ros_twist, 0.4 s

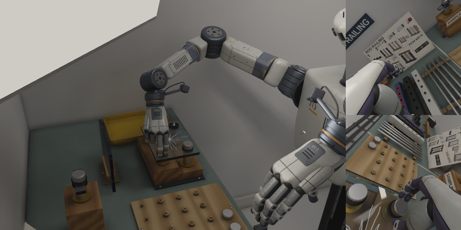R 551 -220 926, 0 -1 -100, 18 98 -1, 43, tips 15 18 124, 24 75 125, 6 76 126, -10 41 65, -21 38 58. L 460 305 1137, 0 0 -100, -100 0 0, 96, tips 15 12 123, 21 -106 124, 4 -106 125, -13 -107 122, -28 -104 102. Base. Camera 798 692 1596, -26 -83 -50, -96 30 0

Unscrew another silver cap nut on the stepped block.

right_twist: {linear: {x: 0.000, y: 0.002, z: 0.001}, angular: {x: -0.01, y: 0.01, z: -1.43}}
right_gripper: {position: 0.043}
right_thumb: {thumb_x: 0.000, thumb_y: 0.000, thumb_z: 0.000}
right_index: {index_x: 0.000, index_y: 0.000, index_z: 0.000}
right_middle: {middle_x: 0.000, middle_y: 0.000, middle_z: 0.000}
right_ring: {ring_x: 0.000, ring_y: 0.000, ring_z: 0.000}
right_little: {little_x: -0.002, little_y: 0.003, little_z: 0.004}
left_twist: {linear: {x: 0.000, y: 0.000, z: 0.000}, angular: {x: 0.00, y: 0.00, z: 0.00}}
left_gripper: {position: 0.096}
left_thumb: {thumb_x: 0.000, thumb_y: 0.000, thumb_z: 0.000}
left_index: {index_x: 0.000, index_y: 0.000, index_z: 0.000}
left_middle: {middle_x: 0.000, middle_y: 0.000, middle_z: 0.000}
left_ring: {ring_x: 0.000, ring_y: 0.000, ring_z: 0.000}
left_little: {little_x: 0.000, little_y: 0.000, little_z: 0.000}
cmd_vel: {linear: {x: 0.000, y: 0.000}, angular: {z: 0.000}}
